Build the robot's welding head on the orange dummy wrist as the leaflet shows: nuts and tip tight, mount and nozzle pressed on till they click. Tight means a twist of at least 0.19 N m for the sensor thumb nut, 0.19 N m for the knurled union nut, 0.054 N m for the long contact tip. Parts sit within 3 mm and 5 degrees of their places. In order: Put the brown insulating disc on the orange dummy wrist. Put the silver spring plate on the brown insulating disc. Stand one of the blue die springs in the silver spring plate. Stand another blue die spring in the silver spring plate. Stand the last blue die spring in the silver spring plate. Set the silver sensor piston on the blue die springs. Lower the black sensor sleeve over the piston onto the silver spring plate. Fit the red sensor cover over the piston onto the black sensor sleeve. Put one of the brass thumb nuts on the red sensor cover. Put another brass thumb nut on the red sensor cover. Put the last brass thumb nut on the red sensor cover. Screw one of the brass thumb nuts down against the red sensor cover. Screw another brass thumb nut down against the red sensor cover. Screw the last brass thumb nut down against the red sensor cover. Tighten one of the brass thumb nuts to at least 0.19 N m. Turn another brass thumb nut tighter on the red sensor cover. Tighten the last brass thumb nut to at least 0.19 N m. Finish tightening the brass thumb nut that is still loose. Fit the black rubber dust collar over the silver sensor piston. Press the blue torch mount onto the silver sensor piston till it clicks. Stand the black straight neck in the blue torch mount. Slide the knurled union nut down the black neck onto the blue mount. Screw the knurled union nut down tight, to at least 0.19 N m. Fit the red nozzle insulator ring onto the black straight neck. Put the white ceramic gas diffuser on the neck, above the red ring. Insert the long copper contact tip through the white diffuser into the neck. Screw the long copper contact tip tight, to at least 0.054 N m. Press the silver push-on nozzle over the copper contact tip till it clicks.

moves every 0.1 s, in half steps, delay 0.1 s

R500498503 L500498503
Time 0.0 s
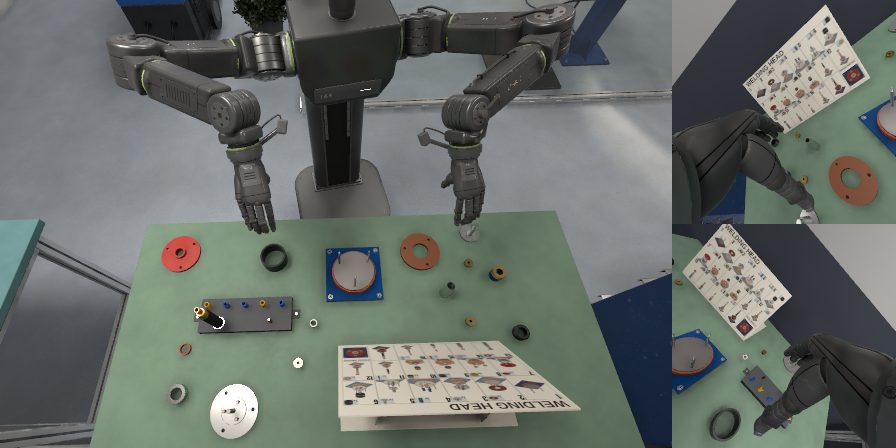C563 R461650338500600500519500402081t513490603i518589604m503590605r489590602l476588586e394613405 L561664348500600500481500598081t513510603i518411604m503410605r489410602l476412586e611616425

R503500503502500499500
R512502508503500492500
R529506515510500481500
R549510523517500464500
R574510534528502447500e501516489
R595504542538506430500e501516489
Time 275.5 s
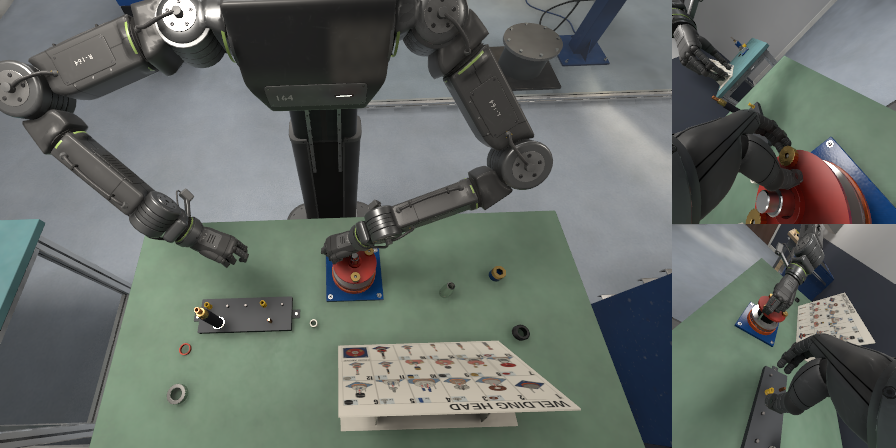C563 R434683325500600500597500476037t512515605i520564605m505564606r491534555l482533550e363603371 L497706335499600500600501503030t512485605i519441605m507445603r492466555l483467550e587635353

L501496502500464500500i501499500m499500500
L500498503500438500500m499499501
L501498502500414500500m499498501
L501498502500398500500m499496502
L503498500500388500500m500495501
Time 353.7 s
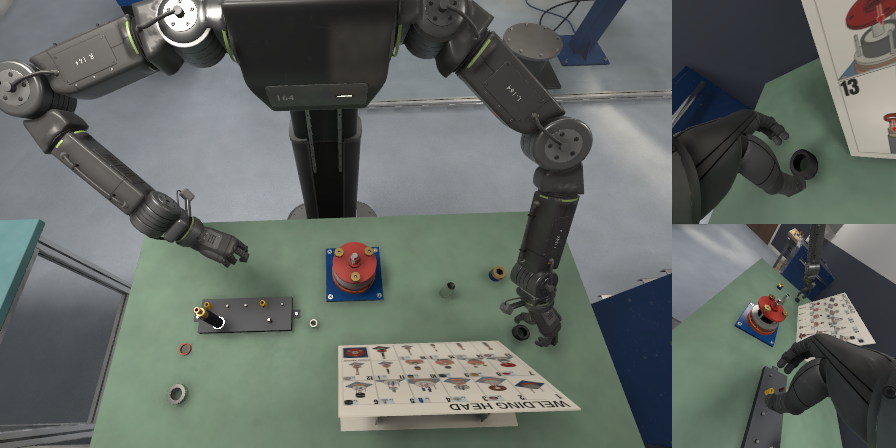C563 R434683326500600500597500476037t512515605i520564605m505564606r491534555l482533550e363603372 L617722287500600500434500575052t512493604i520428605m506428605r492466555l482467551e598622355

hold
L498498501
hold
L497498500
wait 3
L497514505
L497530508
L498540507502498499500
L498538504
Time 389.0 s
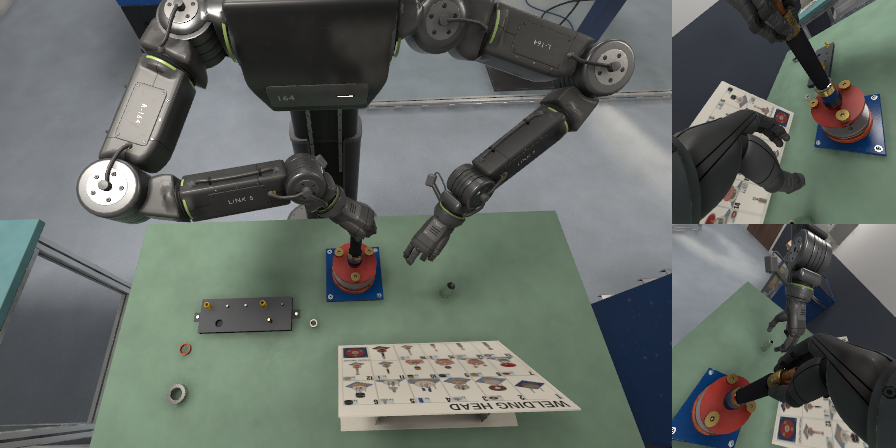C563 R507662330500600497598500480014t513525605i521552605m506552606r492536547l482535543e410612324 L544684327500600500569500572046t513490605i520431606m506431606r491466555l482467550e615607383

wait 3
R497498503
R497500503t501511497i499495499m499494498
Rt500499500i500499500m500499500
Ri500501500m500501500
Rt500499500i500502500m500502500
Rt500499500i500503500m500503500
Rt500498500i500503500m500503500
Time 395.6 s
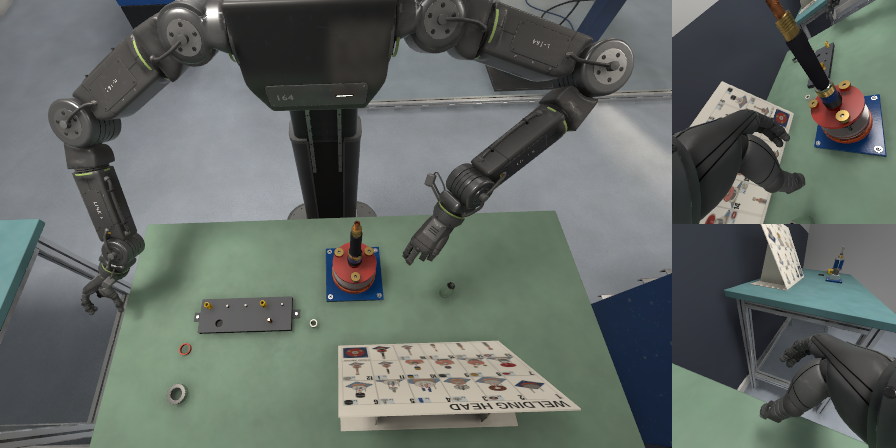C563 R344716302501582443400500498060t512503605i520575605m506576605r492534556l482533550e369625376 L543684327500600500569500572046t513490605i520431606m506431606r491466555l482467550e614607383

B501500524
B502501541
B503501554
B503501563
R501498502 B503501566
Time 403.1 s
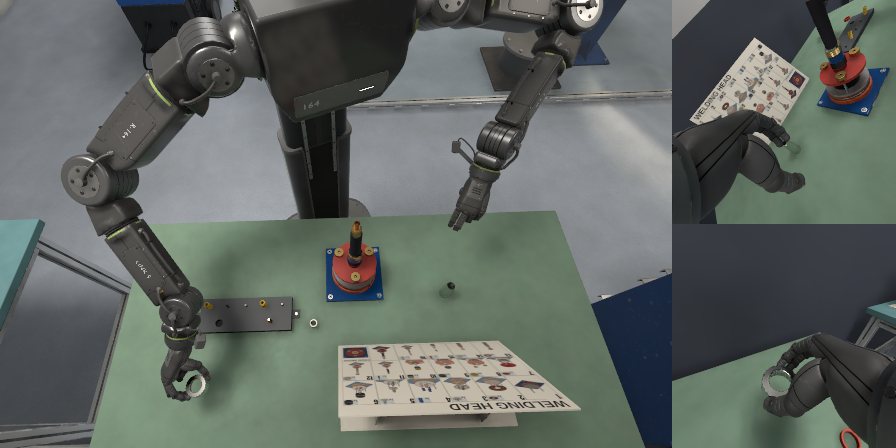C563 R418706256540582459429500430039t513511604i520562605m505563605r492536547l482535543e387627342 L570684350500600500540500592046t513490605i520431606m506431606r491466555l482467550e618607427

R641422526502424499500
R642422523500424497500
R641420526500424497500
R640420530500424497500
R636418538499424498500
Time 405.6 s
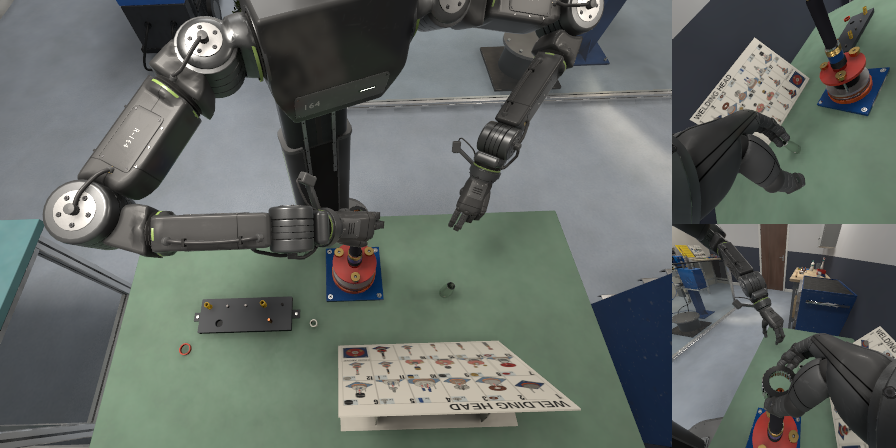C563 R508648330507582557599501485039t512511604i520562605m505563605r492536547l482535543e407608310 L571684350500600500540500592046t513490605i520431606m506431606r491466555l482467550e618607427

hold
hold
R498508501500500497500e500498500
R499516498500502497500
R499522498500502497500
R497526500
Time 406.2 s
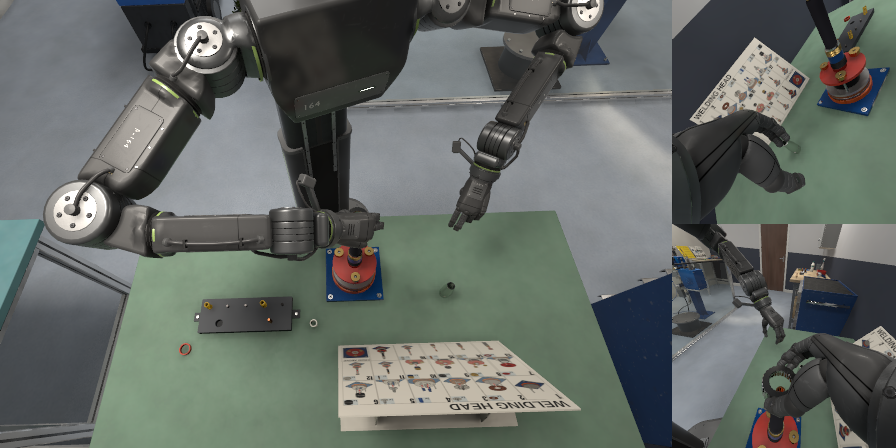C563 R508649330508582557599500485039t512511604i520562605m505563605r492536547l482535543e407608311 L571684350500600500540500592046t513490605i520431606m506431606r491466555l482467550e618607427

R498538501
R498552501
R498564501
R498568501
R498558501
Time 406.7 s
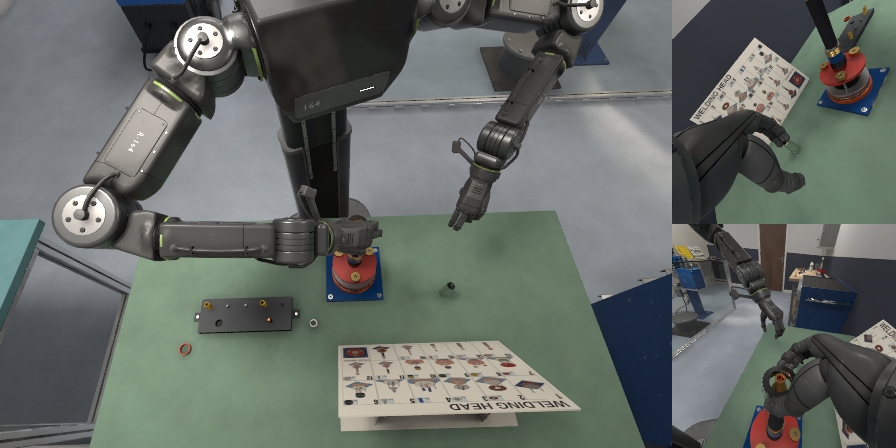C563 R508658330509582557599500485039t512511604i520562605m505563605r492536547l482535543e407612311 L571684350500600500540500592046t513490605i520431606m506431606r491466555l482467550e618607427

R498546501
R498536501
R498528501
Rt502517498
hold
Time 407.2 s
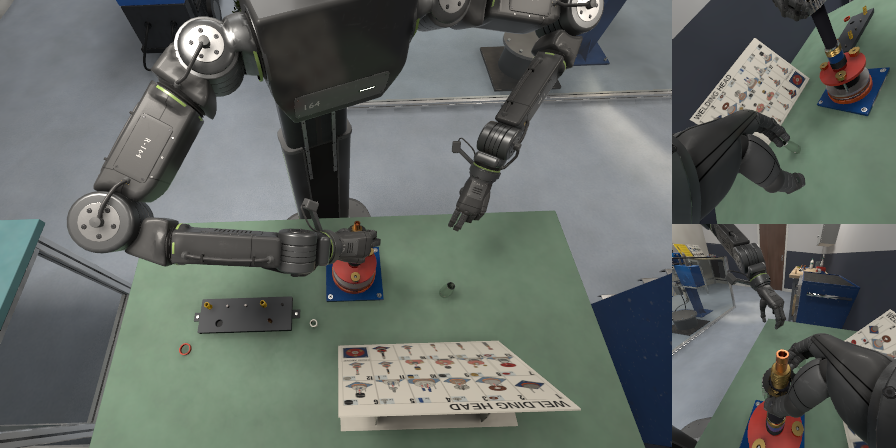C563 R508667330509582557599500485039t512511604i520562605m505563605r492536547l482535543e409616312 L571684350500600500540500592046t513490605i520431606m506431606r491466555l482467550e618607427

R498502501
hold
hold
hold
R498518501
R498538501
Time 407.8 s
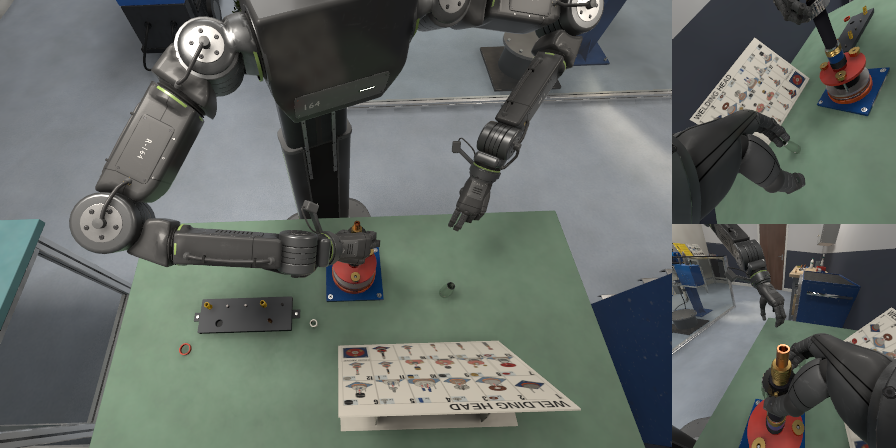C563 R508669330509582557599500485039t512511605i520562605m505563605r492536547l482535543e409617313 L571684350500600500540500592046t513490605i520431606m506431606r491466555l482467550e618607427

R500556503
R500564503e512526505
R498568501e515526505
R498568501
R498562501
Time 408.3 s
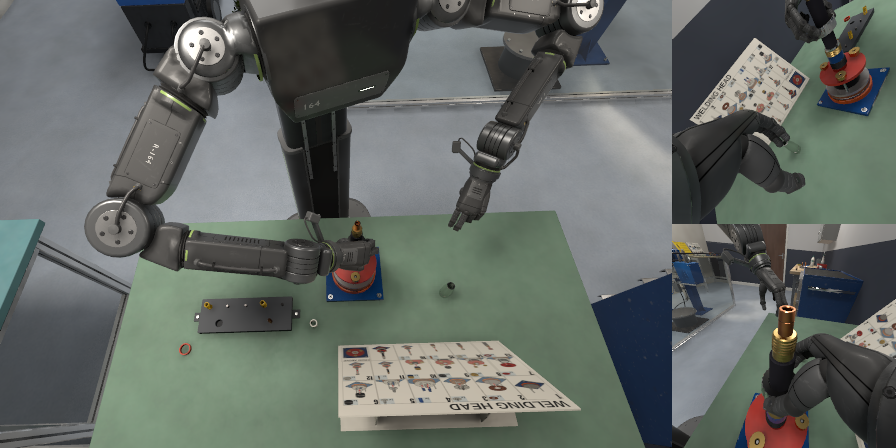C563 R508680330509582557599500485039t512511605i520562605m505563605r492536547l482535543e411621313 L571684350500600500540500592046t513490605i520431606m506431606r491466555l482467550e618607427

R498554501
R498542501
R498532501
R498520501
hold
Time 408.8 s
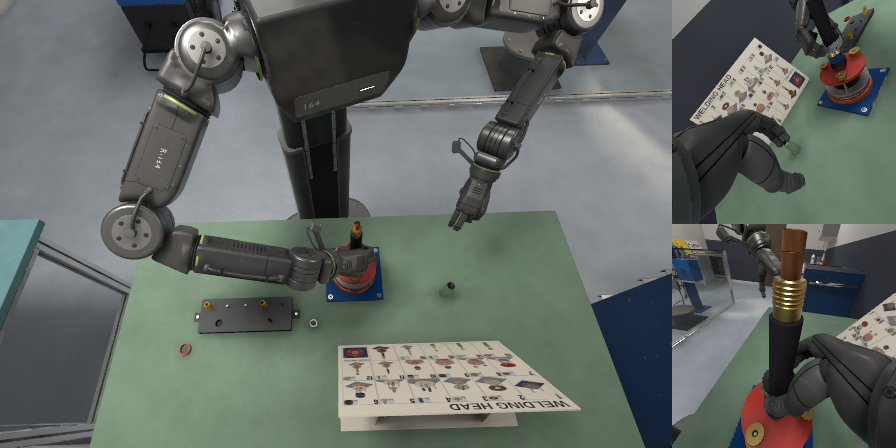C563 R508690330509582557599500485039t512511605i519562605m505563605r492536547l482535543e413626315 L571684350500600500540500592046t513490605i520431606m506431606r491466555l482467550e618607427

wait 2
R500504503t500513499i500495499m500494499
Rt500504500i500498500m500498500
Rt500499500i500501500m500501500
Rt500499500i500502500m500502500
Rt500499500i500502500m500502500
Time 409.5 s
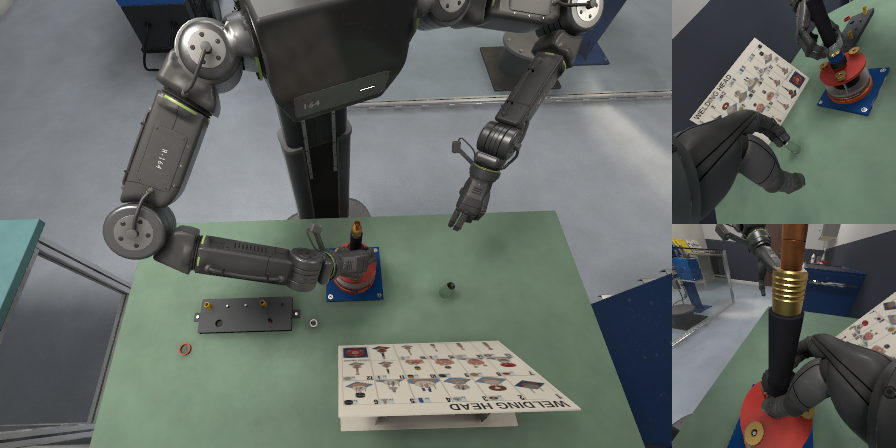C563 R508691329509582557599500485042t513508605i520563605m506564605r492536547l482535543e413627315 L571684350500600500540500592046t513490605i520431606m506431606r491466555l482467550e618607427

Rt500498500i500503500m500502500
Rt500495500i500507500m500507500r500499501l500500501
Rt500494500i500510500m500509500r500498503
R498498501t499497500r500499505l500498504
Rt499500500m500504500l501497504
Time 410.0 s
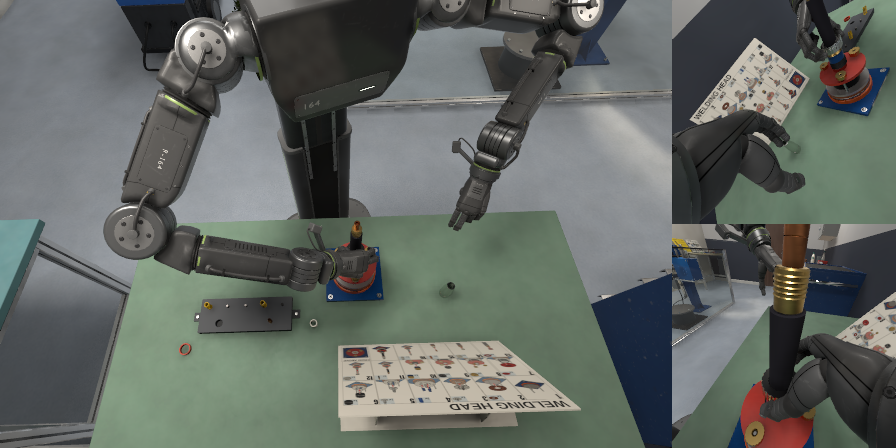C563 R508691330509582557599500485056t513503605i520572605m506572605r492534549l481535544e413627315 L571684350500600500540500592046t513490605i520431606m506431606r491466555l482467550e618607427

Rr500500502l501499504
Rt500501500i500501500r500500502l501500503
hold
Rr500500502
Rr500500502l500500501
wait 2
R498488494r500500501
R495476485
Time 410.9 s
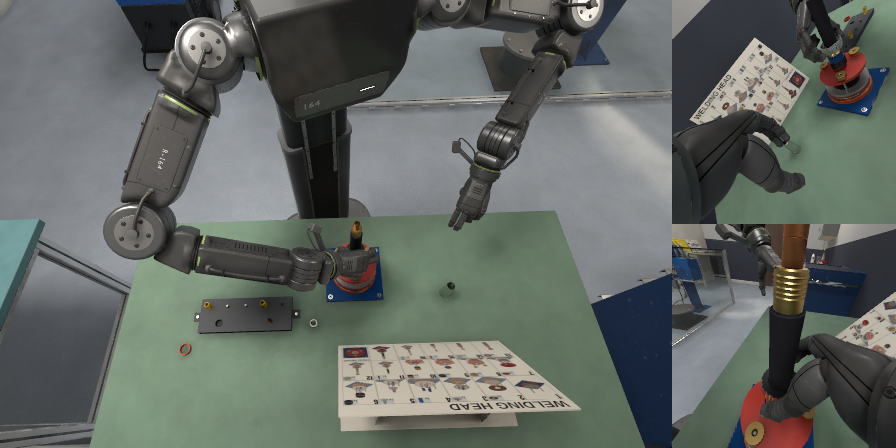C563 R508691330509582557599500485058t512504605i520575605m506574605r492534555l482533550e413627315 L571684350500600500540500592046t513490605i520431606m506431606r491466555l482467550e618607427

R496466480
R494466478
R495476485
hold
hold
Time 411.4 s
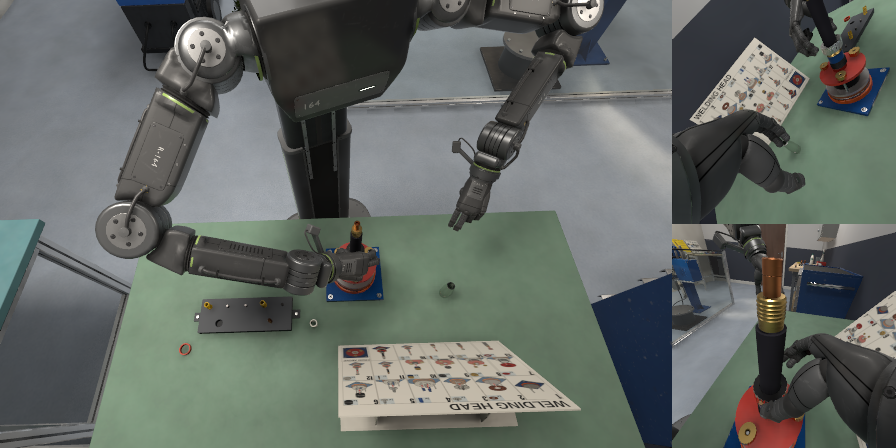C563 R507686326509582557599500485058t512504605i520575605m506574605r492534555l482533550e412624314 L571684350500600500540500592046t513490605i520431606m506431606r491466555l482467550e618607427

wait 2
R498498501
Rt500499500i499502500m499496499
Rt500494500i497507500m499482492
Rt500489500i495511500m499466474
Rt500488498i494510499m500469463
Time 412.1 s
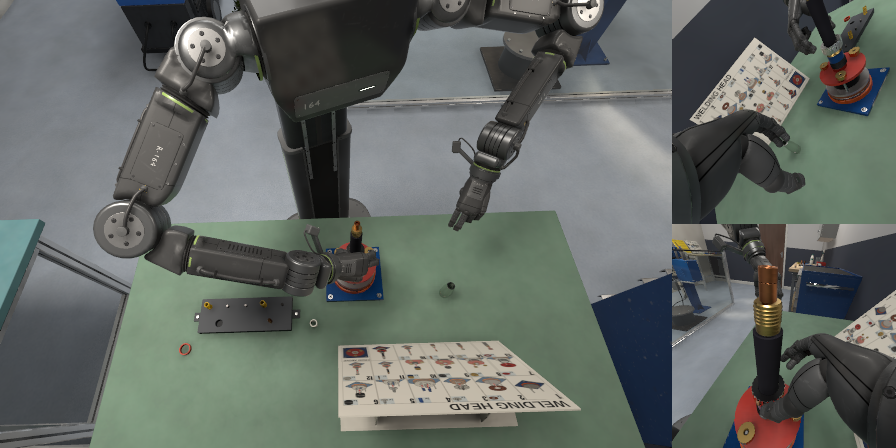C563 R507685326509582557599500485058t512502605i519577605m505568603r492534555l482533550e412624314 L571684350500600500540500592046t513490605i520431606m506431606r491466555l482467550e618607427

Rt500491498i495507498m501483468
hold
Rt500498500i499503499m500499494
hold
hold
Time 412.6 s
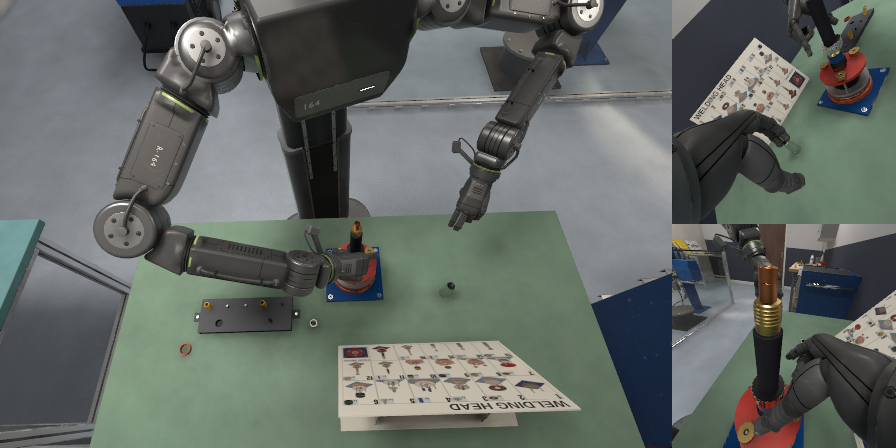C563 R507685326509582557599500485060t512489603i512587605m505537563r492534555l482533550e412624314 L571684350500600500540500592046t513490605i520431606m506431606r491466555l482467550e618607427

hold
R485496486490496495500
R471492470478492490500
R448486452460486482500
R429482448447480475500
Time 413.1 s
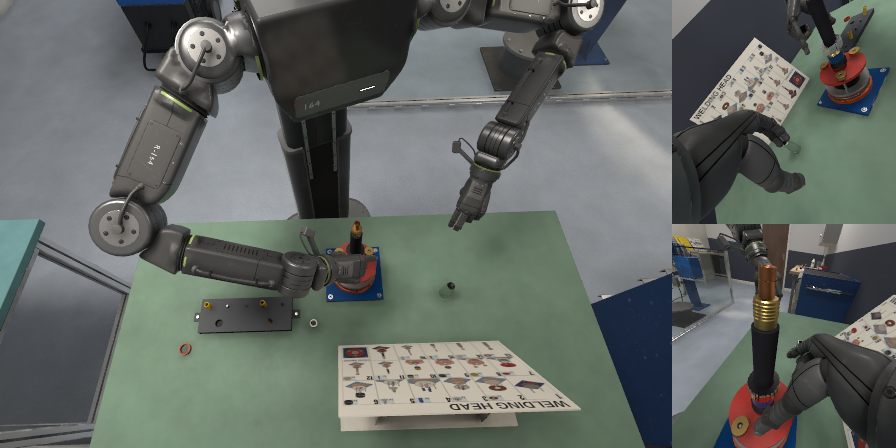C563 R505684323510585551599496487061t512489603i512589604m505537563r492534555l482533550e410623315 L571684350500600500540500592046t513490605i520431606m506431606r491466555l482467550e618607427

R415480465440476467500
R407482493437474464500
R407492533440474462500
R416506562446476462500
R446526560462484472500
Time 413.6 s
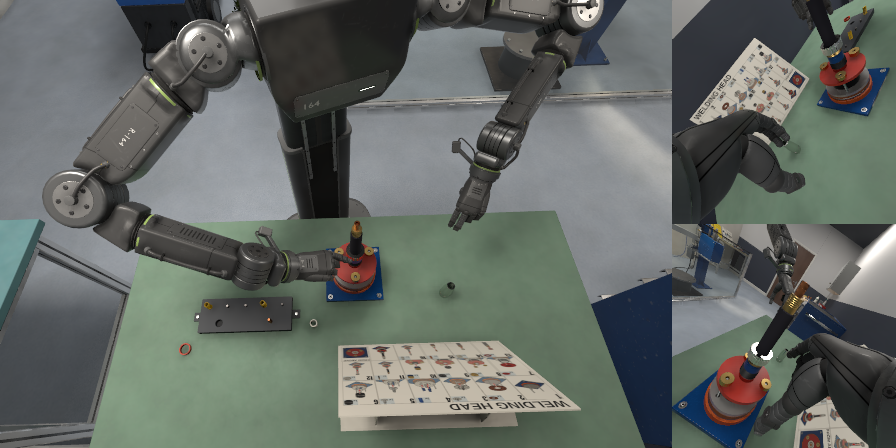C563 R489682319526595517596472510061t512489603i512589604m505537563r492534555l482533550e394617325 L571684350500600500540500592046t513490605i520431606m506431606r491466555l482467550e618607427

R480540541e484510524
R499536520
R504524507
hold
hold
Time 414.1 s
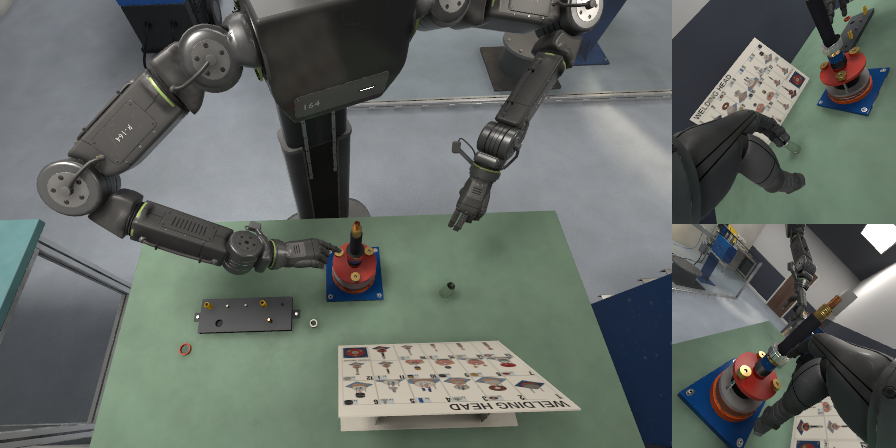C563 R485688325534594507592465519061t512489603i512589604m505537563r492534555l482533550e388617331 L571684350500600500540500592046t513490605i520431606m506431606r491466555l482467550e618607427

hold
hold
R500514503
R500528503
R498540504
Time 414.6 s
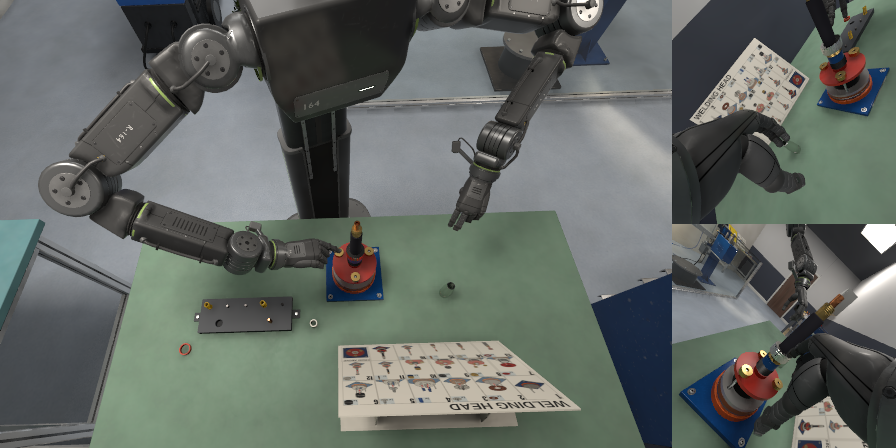C563 R485689325534594507592465518061t512489603i512589604m505537563r492534555l482533550e388618331 L571684350500600500540500592046t513490605i520431606m506431606r491466555l482467550e618607427

R504540499
R544530478
R583516455498498501500
R579506469
R547500499
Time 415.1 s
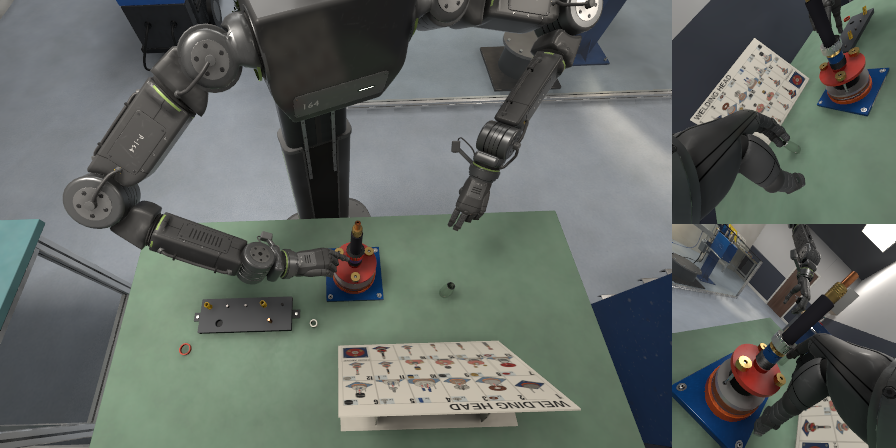C563 R493695321534594507592465519060t512489603i512588604m505537563r492534555l482533550e394625329 L570683350500600500540500592046t513490605i520431606m506431606r491466555l482467550e618607427

R503498521
R474498528
R465498533i502501500
R467498539i504501500
R479498550i505502500
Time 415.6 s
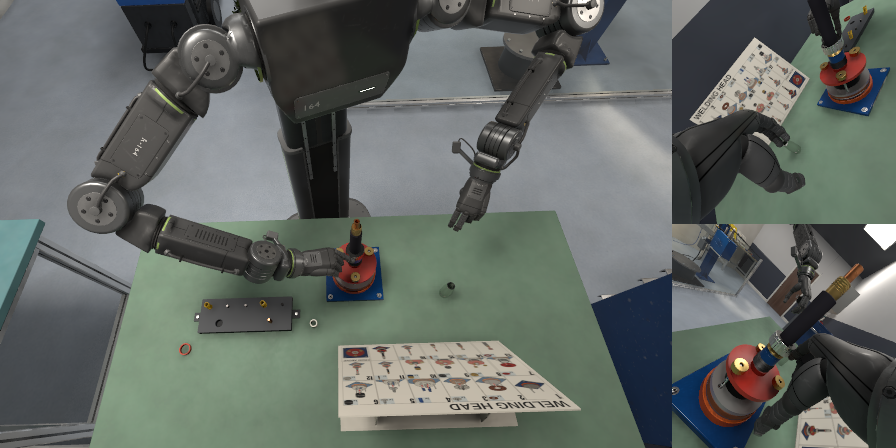C563 R493695323534594506592466518060t512489603i508587604m505537563r492534555l482533550e395625328 L571684350500600500540500592046t513490605i520431606m506431606r491466555l482467550e618607427

R494500558i506503500e496492501
R511502559i506506499e511498488
R526502549i507510498
R511500543i505513496
R483500533i503514495
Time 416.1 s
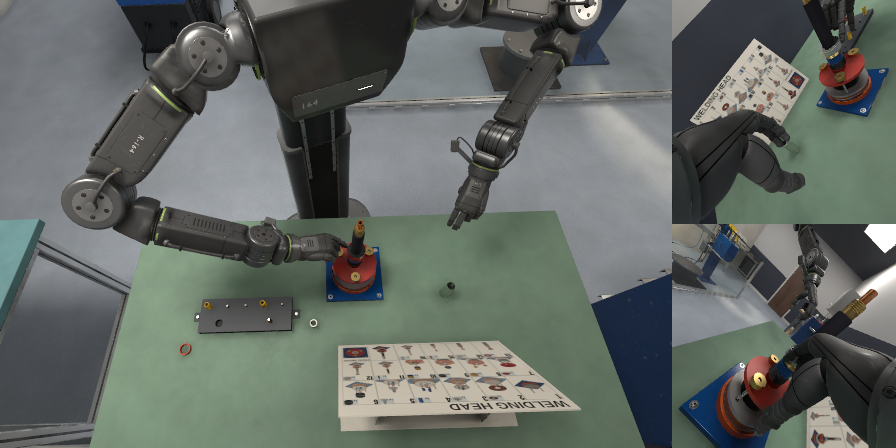C563 R492695332534594507592466519058t512490603i516584606m505536563r492534555l482533550e394624329 L570683351500600500540500592046t513490605i520431606m506431606r491466555l482467550e618607427

R454502487i500507497
R445500436i497501499
R488498404i496499500
R541496401
R565496444
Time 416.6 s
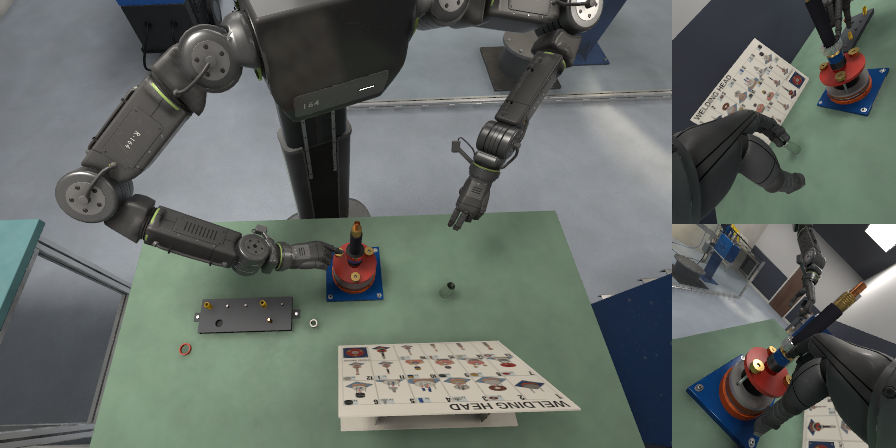C563 R488695325533594507592466520060t512489603i514588604m505536563r492534555l482533550e391623331 L570683350500600500540500592046t513490605i520431606m506431606r491466555l482467550e618607427

R556498494e538512467
R519498526
R488498532
R471498533
R469498540
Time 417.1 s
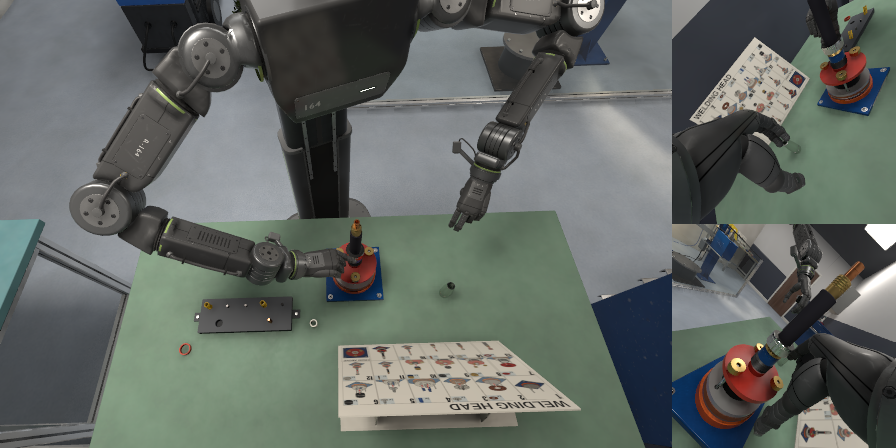C563 R494695322533594507592466519060t512489603i509587604m505536563r492534555l482533550e397625327 L571684350500600500540500592046t513490605i520431606m506431606r491466555l482467550e618607427

R481498548i505503500
R494500558i505505499
R513502558i506507498
R525502550i506511497
R511502543i506514496
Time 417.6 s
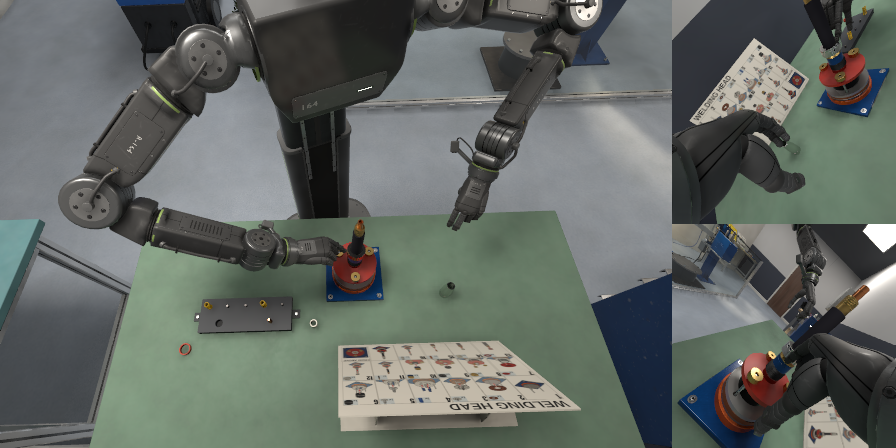C563 R491695330534594507592465519056t512490603i512579607m505536563r492534555l482533550e393623329 L570683350500600500540500592046t513490605i520431606m506431606r491466555l482467550e618607427

R486502533i503516495
R454500487i500508497
R445500436i497499500
R488498404i496495502
R541498401e545522466
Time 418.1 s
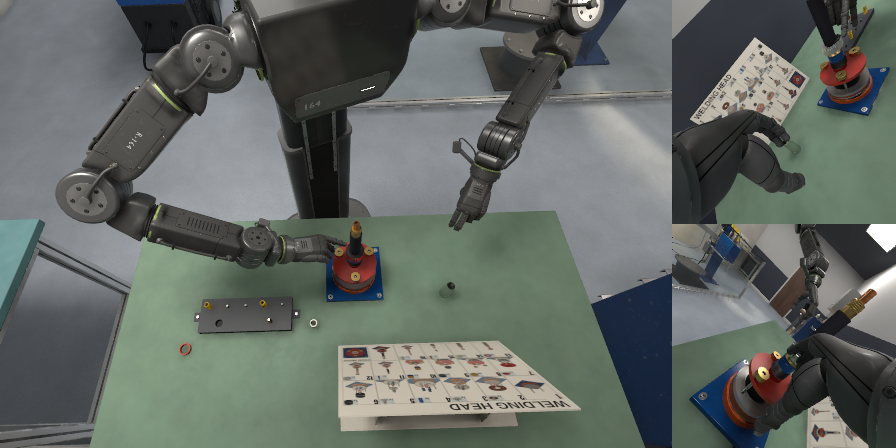C563 R487695329533594507592466520063t512489603i515593602m505536563r492534555l482533550e391622331 L571684350500600500540500592046t513490605i520431606m506431606r491466555l482467550e618607427

R565496444i499497501
R556496494
R521498524
R489498530
R478498524
